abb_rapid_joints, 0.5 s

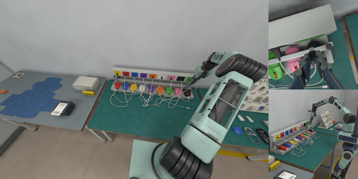R joints 35 58 14 58 -8 54 -24, 666 -305 182, 21 1 -98, 0 -100 -1, 15. Torso joints 438. Base. Camera -3 146 770, 64 9 -76, 14 -99 0
MoveAbsJ [34.8,58.3,14.3,58.1,-7.5,53.8,-24.3], vmax, fine, tool0;
g_MoveTo 14.7;
Set_torso [437.5];
Set_base [0.0,0.0,0.0];

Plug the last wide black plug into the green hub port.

g_MoveTo 0.0;
